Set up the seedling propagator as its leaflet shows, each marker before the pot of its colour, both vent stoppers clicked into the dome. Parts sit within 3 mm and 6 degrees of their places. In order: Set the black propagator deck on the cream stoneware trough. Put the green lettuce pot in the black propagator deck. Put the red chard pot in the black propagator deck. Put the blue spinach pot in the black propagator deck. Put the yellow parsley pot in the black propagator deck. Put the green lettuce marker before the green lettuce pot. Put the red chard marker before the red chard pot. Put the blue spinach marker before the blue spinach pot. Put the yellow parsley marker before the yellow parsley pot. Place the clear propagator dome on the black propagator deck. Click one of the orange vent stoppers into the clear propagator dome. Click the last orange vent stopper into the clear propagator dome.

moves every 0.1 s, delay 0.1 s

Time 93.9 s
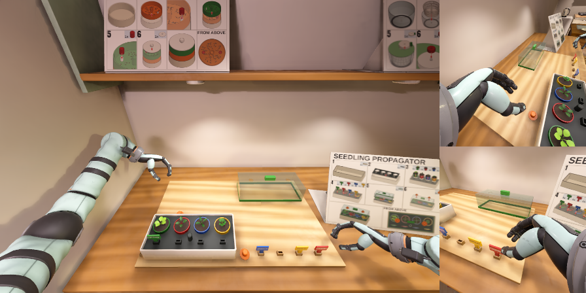C530 R596623312434575501501500600022t513522604i518557606m503557605e638556226 L445599360545576452437489423032t512483604i518439605m504438605e410582293

hold
R495505499
R490513500e500515504 Le501499500
R487517501e500518506 Le501499500
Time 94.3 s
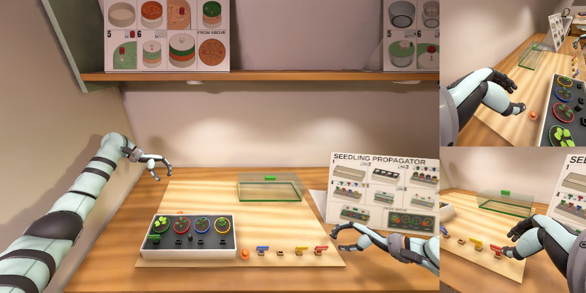C530 R594625313434575501502500600022t513522604i518557606m503557605e638559227 L445599360545576453437489423032t512483604i518439605m504438605e410582294

R485519500e499516510
R485516500e499512509 Le502501501
R488512499e500508506
R494506499e500504504
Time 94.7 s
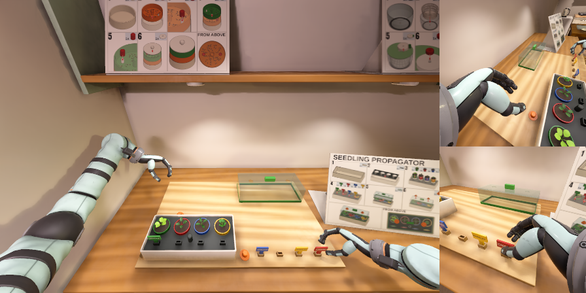C530 R588633313434575501501500600022t513522604i518557606m503557605e638565230 L445599360545576452437489423032t512483604i518439605m504438605e410583294

R498499499e500500502
Re500500501
hold
hold
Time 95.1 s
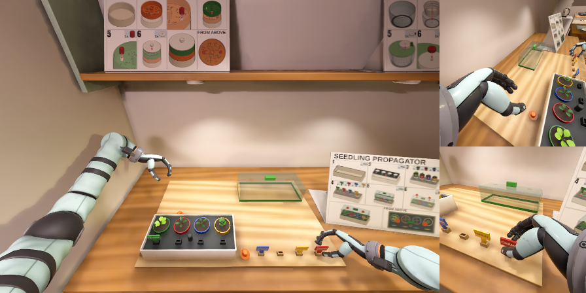C530 R587634313434575501502500600022t513522604i518557606m503557605e638564230 L445599360545576453437489423032t512483604i518439605m504438605e410583293

hold
R500498500
hold
hold
R500499499
